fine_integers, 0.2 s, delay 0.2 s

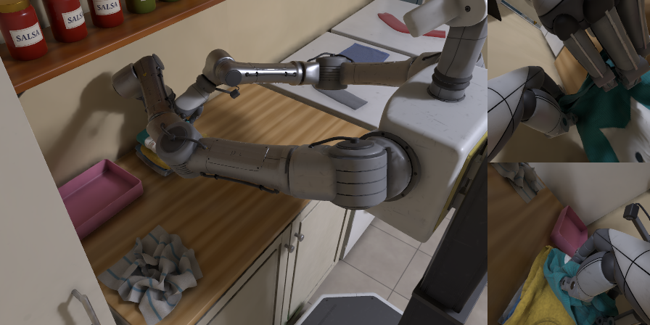R 723 127 128, 28 9 -95, 2 99 10, 3, tips 18 45 133, 20 64 135, 7 63 135, -11 58 131. L 834 125 127, 30 -6 -95, 2 100 -5, 0, tips 18 -47 132, 20 -65 136, 7 -63 135, -11 -56 132. Base. Camera -123 761 915, 51 -54 -67, -73 -68 0
72278,12731,12775,524,28528,1436,298,1768,4457,13278,1957,6432,13546,663,6318,13541,-1117,5817,13144,83416,12506,12708,177,28379,-824,35,1820,-4742,13212,2016,-6532,13578,688,-6261,13531,-1113,-5648,13152,0,0,0

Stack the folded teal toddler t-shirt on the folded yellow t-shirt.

72323,11762,11198,515,28804,1341,0,2170,7759,11556,2144,4190,12592,612,5139,12968,-1115,5818,13168,83513,11534,11130,231,28522,-366,0,2225,-7760,11497,2122,-4014,12510,622,-5150,13006,-1114,-5642,13154,-2,-5,0
